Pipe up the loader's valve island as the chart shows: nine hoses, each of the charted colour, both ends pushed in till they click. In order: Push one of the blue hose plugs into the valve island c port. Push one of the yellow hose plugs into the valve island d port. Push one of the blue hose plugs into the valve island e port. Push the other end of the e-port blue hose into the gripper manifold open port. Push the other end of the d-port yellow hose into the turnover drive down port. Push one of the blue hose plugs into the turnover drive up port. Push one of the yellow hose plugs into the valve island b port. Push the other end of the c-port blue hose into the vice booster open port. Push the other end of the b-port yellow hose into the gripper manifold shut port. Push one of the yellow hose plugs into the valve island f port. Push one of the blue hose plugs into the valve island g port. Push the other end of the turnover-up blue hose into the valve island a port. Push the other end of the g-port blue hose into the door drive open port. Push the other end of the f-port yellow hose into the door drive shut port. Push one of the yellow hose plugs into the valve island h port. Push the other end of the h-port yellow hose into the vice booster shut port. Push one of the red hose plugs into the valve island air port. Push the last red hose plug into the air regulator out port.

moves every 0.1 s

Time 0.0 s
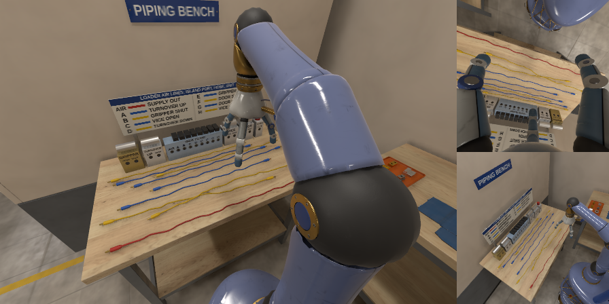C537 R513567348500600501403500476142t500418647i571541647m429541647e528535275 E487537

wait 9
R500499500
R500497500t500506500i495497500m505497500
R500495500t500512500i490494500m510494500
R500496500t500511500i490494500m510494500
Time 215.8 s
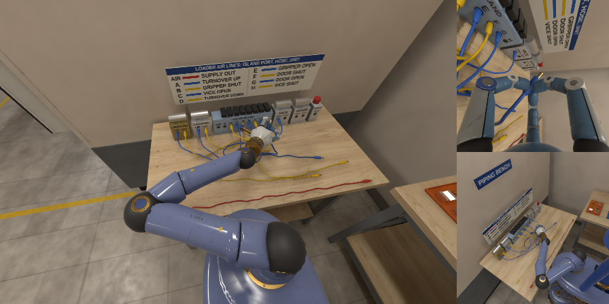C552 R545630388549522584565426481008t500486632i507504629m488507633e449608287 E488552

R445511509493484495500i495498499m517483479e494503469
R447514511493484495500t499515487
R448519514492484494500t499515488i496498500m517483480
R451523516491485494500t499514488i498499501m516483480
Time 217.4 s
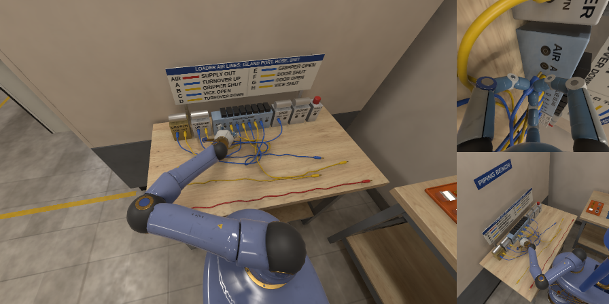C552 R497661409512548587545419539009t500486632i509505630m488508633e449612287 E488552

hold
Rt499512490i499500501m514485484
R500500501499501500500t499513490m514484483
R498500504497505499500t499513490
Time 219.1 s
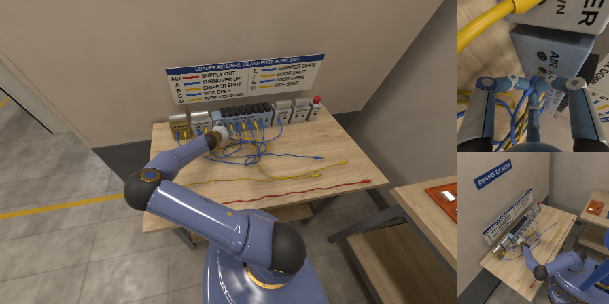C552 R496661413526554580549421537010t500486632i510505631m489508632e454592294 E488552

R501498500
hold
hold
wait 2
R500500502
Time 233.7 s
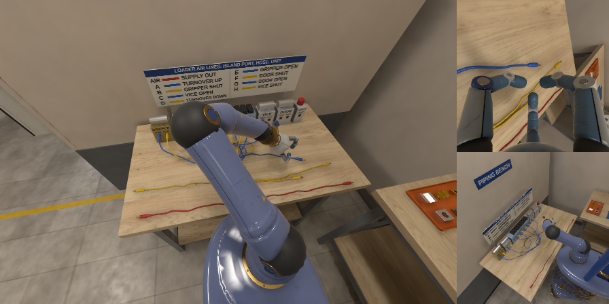C552 R571654373564574520563464431025t500480633i518510632m482510632e488558313 E488552

R520517493500523514500
R513516495500516510500
R506510497500508506500
hold
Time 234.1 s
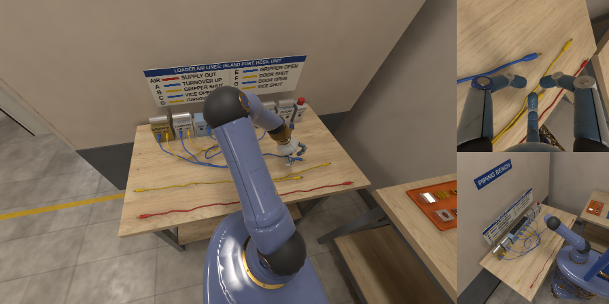C552 R577661370555584504548473417025t500480633i518510632m482510632e500557321 E488552

R500500499
R500500500500500500500
R503502502500502500500
R517511510499512500500
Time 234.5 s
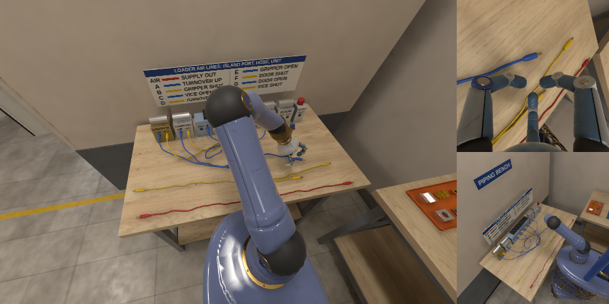C552 R578661370554584504548473416025t500480633i518510632m482510632e500557322 E488552

R530522519499522500500
R529531518500521500500
R518530510500514500500
R508518504501507500500
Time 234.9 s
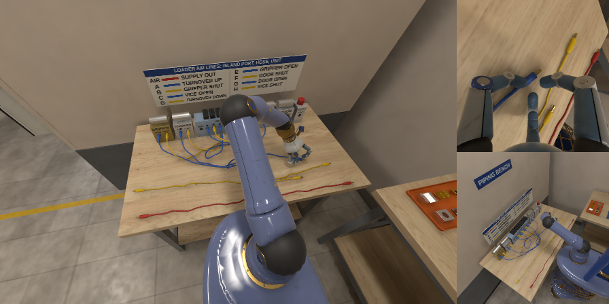C552 R588671375553584488524472407025t500480633i518510632m482510632e507573338 E488552

hold
R500500499
hold
R500500500
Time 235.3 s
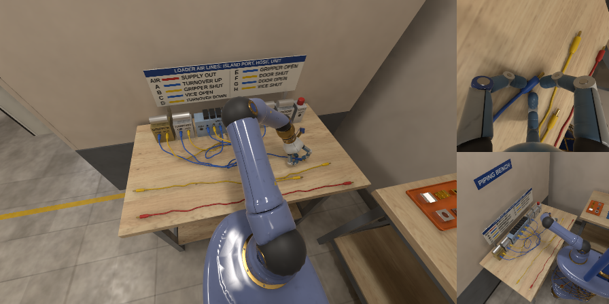C552 R589674376553584487520473406025t500480633i518510632m482510632e507575339 E488552

hold
hold
R501499500
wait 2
R500500500
hold
R500501500
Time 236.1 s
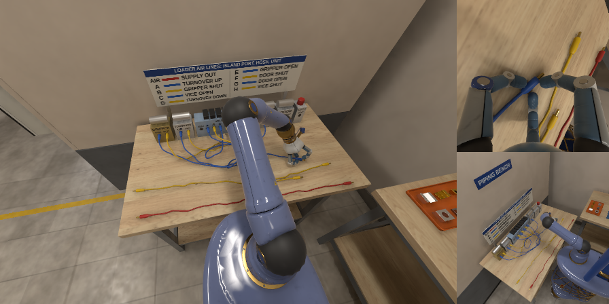C552 R590674376553584487520473406025t500480633i518510632m482510632e508575339 E488552

R500504501
R500504501t500505500i496498500m504498500
hold
R500502500t500504500i496498500m504497500
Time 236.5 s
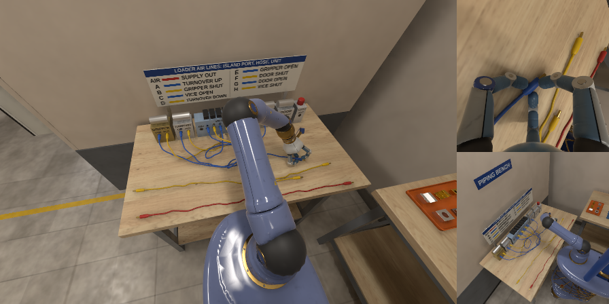C552 R590675377553584488521473406021t500483632i516510632m484510632e508575340 E488552

Rt500504500i496497500m504497500
R500502499t500504500i500499500m499500500
Rt500502498i496497497m504497497
R500499500499500498500i495497497
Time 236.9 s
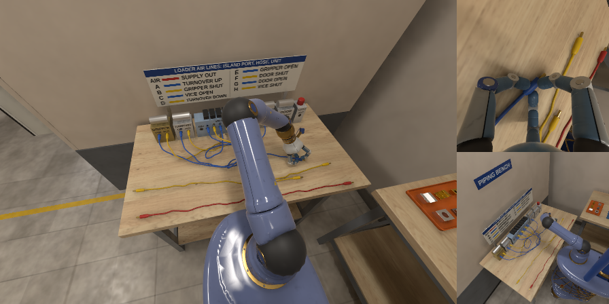C552 R589675377553584487521473406015t500486633i514508632m486509632e508576340 E488552

R500493500498500494500
R499485500497500490500t500503498m505497497
R499480500497500488500t500504498i498500500m505496497
R499483500498500490500i498500500m506496497
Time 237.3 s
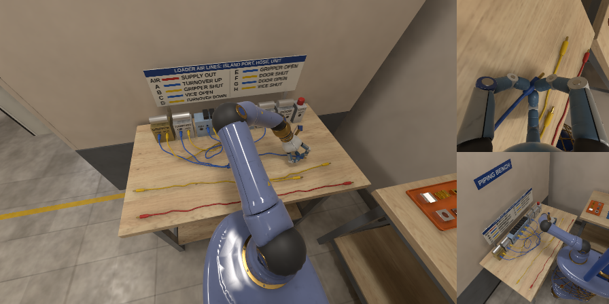C552 R590669377563576485517467407011t500486632i510506630m488508632e500579339 E488552

R499491500t500505497i498499500m506495496
R500498500499500498500i497498499m507494495
Rt500506496m507493494
Ri497498498m508493493
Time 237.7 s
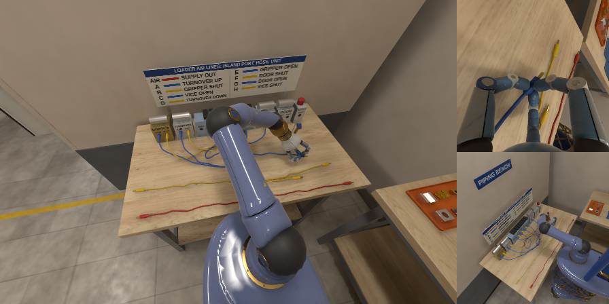C552 R589667377567573484515465407010t500486632i509505630m488508632e497581338 E488552

Rt500507495i497498498m509492493
hold
Rt500508494i497499499m510491491
hold
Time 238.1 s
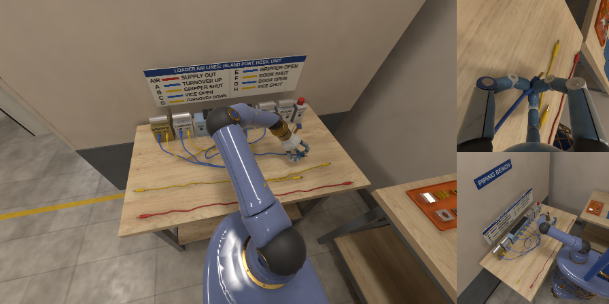C552 R589667377567573484515465407009t500486632i508504629m488508632e497581338 E488552

Rt500510494i497499500m511489490
hold
Rt500510492i496498499m512488488
R500498501500500499500t500511492m513487487
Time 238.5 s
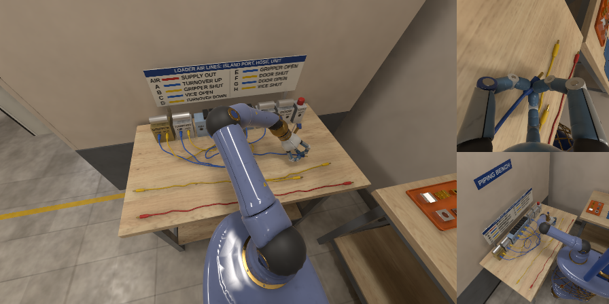C552 R589667377567573484515465407009t500487632i507505629m488508633e497581338 E488552

R499487504497500490500
R497474509495500480500m513487486e472529497
R494470519495498476500t500511491m514486485e470539497
R493472527496494476500t500513490i494497498m515485484e471549497
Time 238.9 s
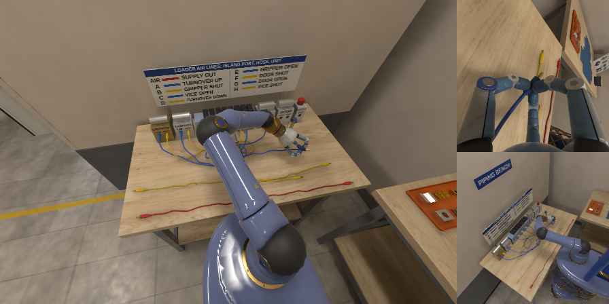C552 R588658381582555481507458410008t500487632i507504629m488508633e488591337 E488552

R494480527500486482500t500513489m516485482e470537489
R495489522503477490500t500514488i494496497e470521482
R497492518504473495500m517484481e472510479
R496493517505472497500m518484480e478502481
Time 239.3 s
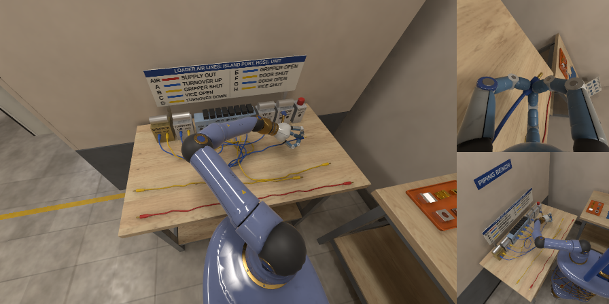C552 R586651392592539508525458413008t500487632i506504629m487508633e476602331 E488552

R497495516505472499500t499515487i495497498e486491485
R498497515505472500500
R498499515504471502500t499514488i496498500
R497499515504471503500i497498500m517484480
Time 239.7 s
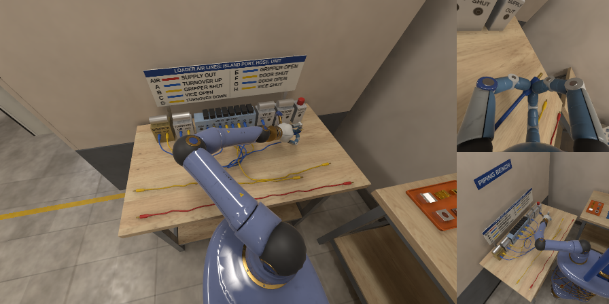C552 R585650401580537547559464428008t500487632i506504628m487507633e473596327 E488552

R498500515503472505500
R498500515502472506500t499514488i498498501e532472516
R498501515501471506500
R497502515501471507500t499514488i499499502
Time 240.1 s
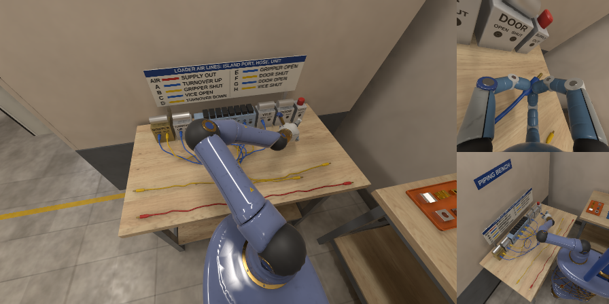C552 R583650408552540576586470458008t500487632i506504629m487507633e485586333 E488552

R498503516500472508500e549481521
R498504516498472508500t499514488i500499502m517484480e552489521
R498505516497471508500e553495520
R498505516496471508500t499514488i501500503e553501518
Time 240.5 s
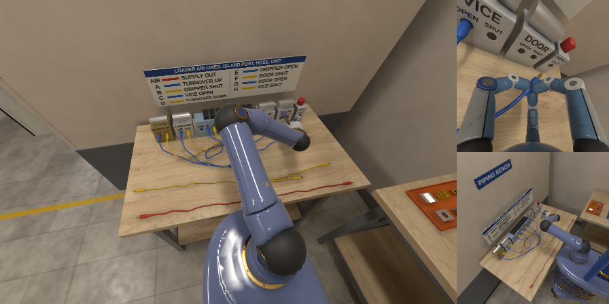C552 R580652416513546588598479496008t500487632i506504629m487507633e505581342 E488552

R498507517494472508500t499514488e551507516
R498508517493473507500t499514488e549512514
R498510517491475506500t499514488i500499502e545517512
R498512516490477505500e540521510
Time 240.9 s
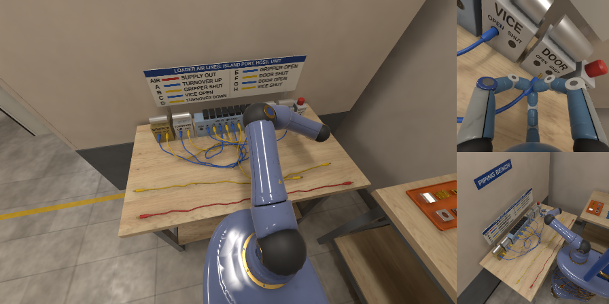C552 R578656423476555580593490535009t500487632i508505631m487507633e524586348 E488552

R497513515490482503500e532522508
R498514514490488502500
R499509508494494501500t499512490m515486484
R500503502498498500500t499513489m516486482
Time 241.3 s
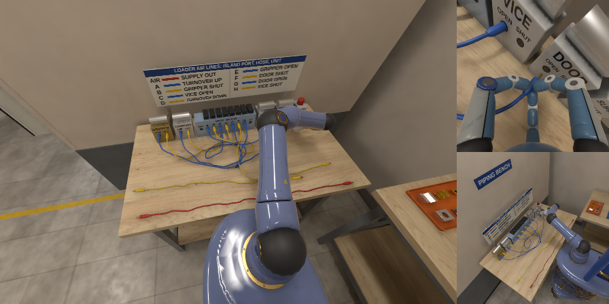C552 R577662428460564566585499553009t500487632i508505631m487507633e535594350 E488552

R499499500t499512490m515486484
Rt499509492i501500501m512488487
Rt499509492
Rt499510492m513488486
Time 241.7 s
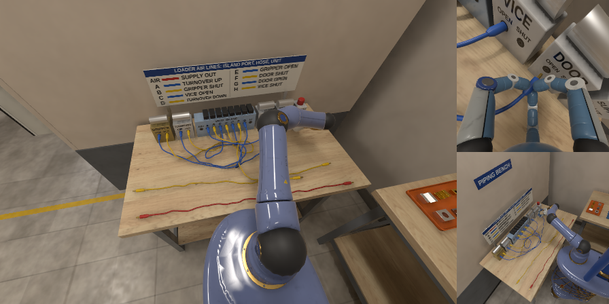C552 R576662428460564566585499553010t500486632i508505631m487507632e535594350 E488552

Rt499511491i500500501m514487485
Ri499499500m515487484
Rt499512490
Rt499512490
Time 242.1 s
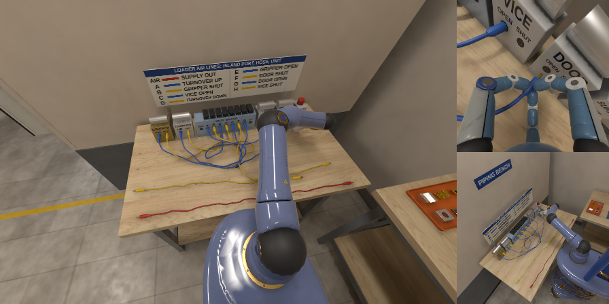C552 R576662428460564566585499553010t500486632i509505631m487507632e535594350 E488552

R500500501t499512490
R500500505
R500500508
R500500506
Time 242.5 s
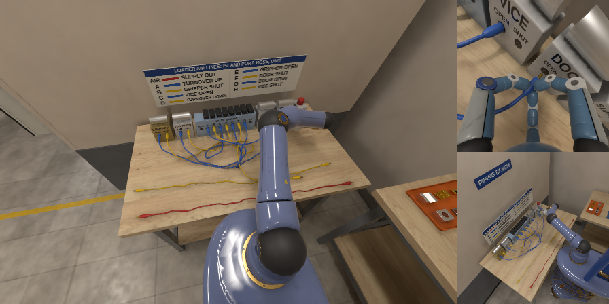C552 R576662430460564566585499553010t500486632i509505631m487507632e535594350 E488552

hold
Rt499513490m515486483
hold
hold
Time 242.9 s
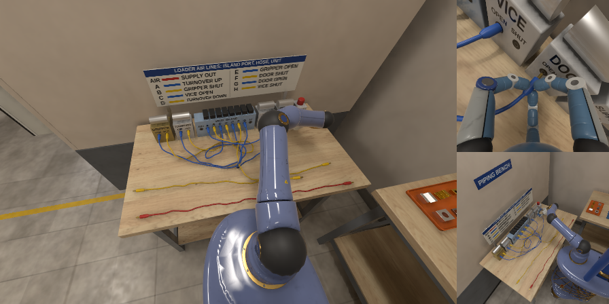C552 R576662431460564566585499553010t500486632i509505631m487507632e536594350 E488552

hold
R500499501
R499499503
R499500505
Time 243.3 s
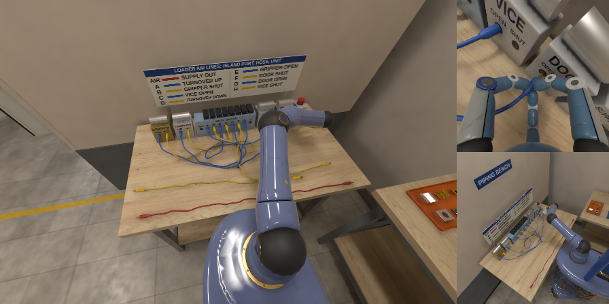C552 R576661431460564566585498553010t500486632i509505631m487507632e536594350 E488552

R499500506
R499500504
Rt499513490
Rt499514489i497499500m517484481
Rt499516487i495498498m518484478
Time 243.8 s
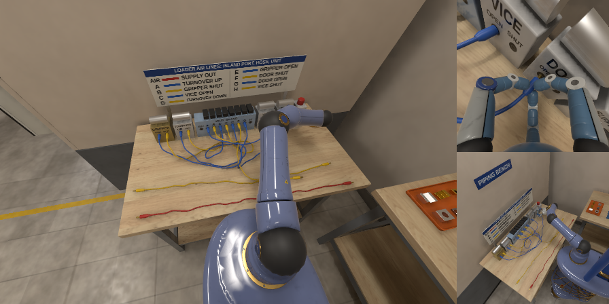C552 R576662433460564566585499553010t500486632i509505631m487507632e536595351 E488552

R500500501502501500500t499517486i493497497m520483477
R500500501511504502500t499516486m519483477
R500500502520508505500t499516487m518483478e494499500
R500500502524510505500t499514488i496498499m517484481
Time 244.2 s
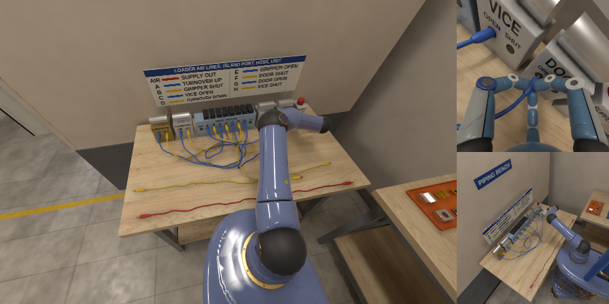C552 R576661434462551577588494547009t500486632i508505631m487507632e535595351 E488552

R500500502523510504500t499515487i496498498m518484479
R500500502511505502500t499516486i495497497m520483477
R500499504499499500500t499516486m519484478
R499498507496498499500t499516487
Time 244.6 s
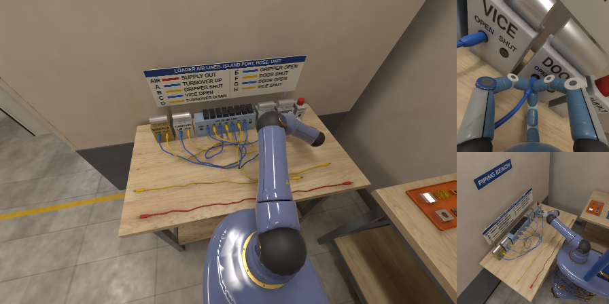C552 R576661435466536587591489540009t500486632i507504631m487507632e535595351 E488552

R498499509
R498499510
R498500510t499517487i496498499m519484479
R498500509
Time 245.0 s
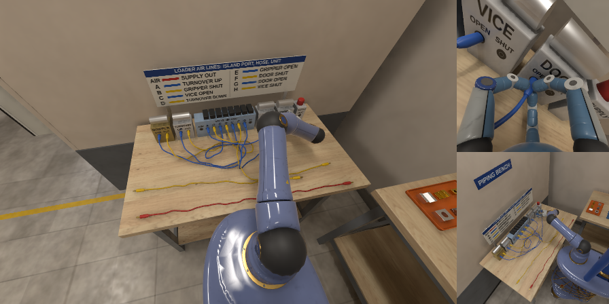C552 R575661437466538586591490540009t500486631i507504630m487506631e535596351 E488552

R498499507
R499499502t500516489i486492485m520490484
R500499497e497500500
R500499497
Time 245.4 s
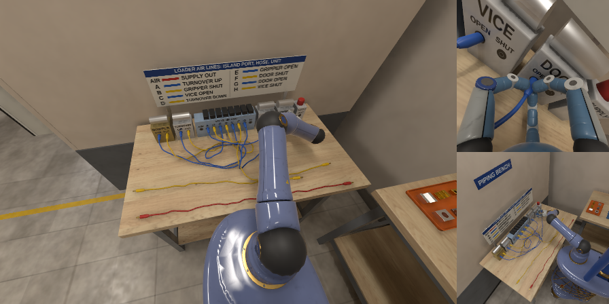C552 R575661436466538586591490540008t500486632i506504629m487507632e534596350 E488552

Rt500514490i489494490m519489484
Rt500512491i491495493m517490486
Rt500513490m518489485
Rt500509493i494497496m513492490
R501500498t500503498i498499499m505497497
R501500497t500499500i501500500m499500500
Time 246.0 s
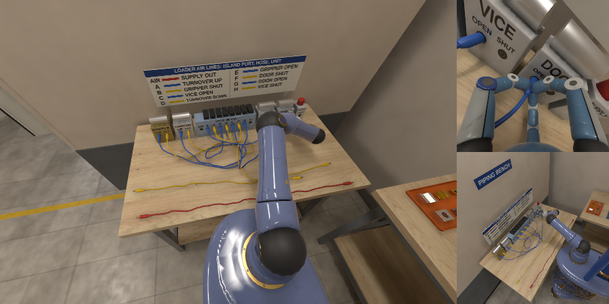C552 R576661435466538586591490540008t500486633i506504628m487508633e534596351 E488552

R502499495i501501500m499500500
R503496492t500498500i502501500m498500500
R506490490t500498499i503502500m498501499
R509483487499501500500t500495500i506504501m496502500
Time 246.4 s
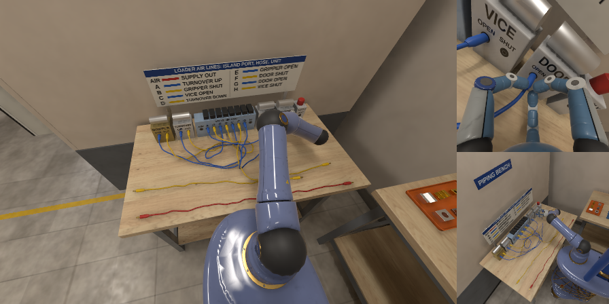C552 R578658432467538586591490540013t500483632i508505628m485508632e534594350 E488552

R511474478496506500500t500496500i507504503m497502500e489475493
R512469468492513500500i507504503e476462487
R516473458488520500500i505503503e469458482
R521482450485526500500e466461479
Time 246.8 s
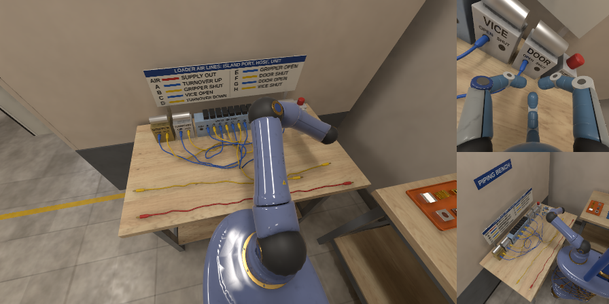C552 R585647416487549586598494519023t500480633i516509632m483510632e526579345 E488552

R523491447484528499500i502501501e466468479
R524496446484528499500
R524501447484529499500e483465472
R524505447483529499500e498456465
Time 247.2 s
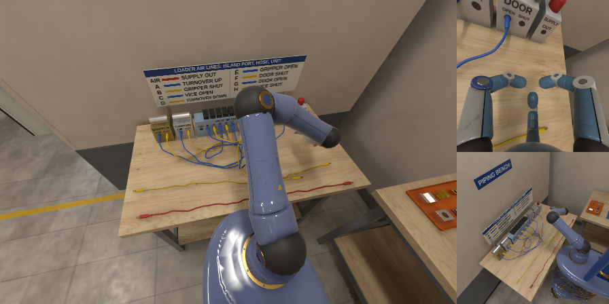C552 R595646396517565574598493483024t500480633i517510632m483510632e515565335 E488552

R524509446482529500500e510455463
R523512449482529500500e522460464
R518513460485524499500e536465465
R513512471489518499500e552469462
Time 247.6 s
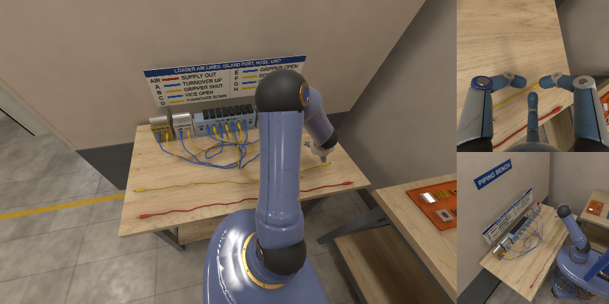C552 R606652372543580543583484446024t500480633i517510632m483510632e525548320 E488552

R510510477491515499500e558477464
R511507477491514499500e546487474
R510514477491515500500
R507524479491516500500e508511517
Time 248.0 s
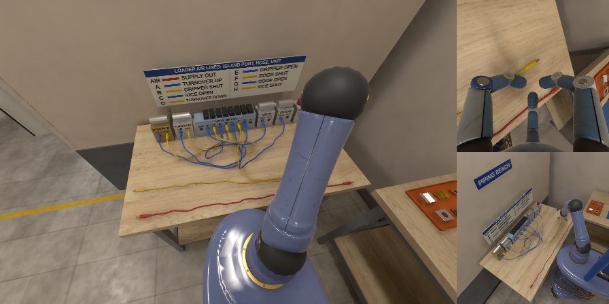C552 R611658362551583521568476431024t500480633i517510632m483510632e543542311 E488552

R505519487494511500500e500511518
R502507495e499505507
Re500501501
hold
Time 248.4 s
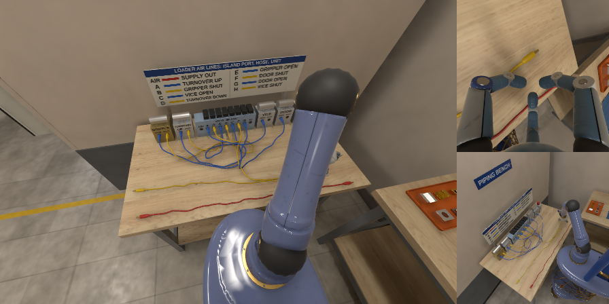C552 R612661359552584515564473428024t500480633i517510632m483510632e543545315 E488552

R500500501
R510509511499500500500e505511514
R522521524e511525529
R522529524e509530534
